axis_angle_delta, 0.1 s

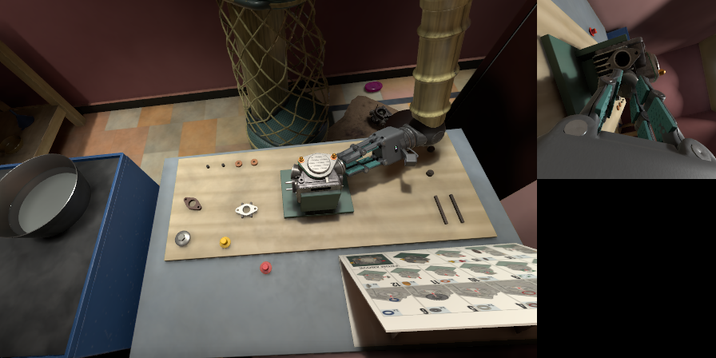R 663 -491 104, -42 -91 0, -50 23 84, 25. Camera 785 -843 670, -39 29 -87, 74 67 -10

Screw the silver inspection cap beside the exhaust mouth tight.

position: 0.0 0.0 0.1; rotation: 0.42 0.91 0.00 26.2
